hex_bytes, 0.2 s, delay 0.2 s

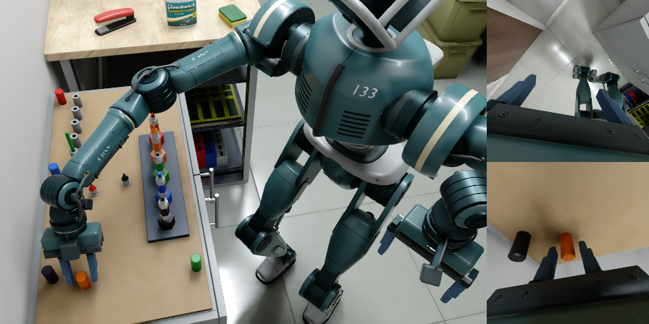R -311 893 409, 7 90 -43, 98 0 18, 40. L 315 662 326, 0 100 0, -71 0 70, 110. Base. Camera 939, 3 77 64, 100 -4 0

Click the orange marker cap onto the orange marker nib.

801802805800800800A3C800800800800800800000800800800
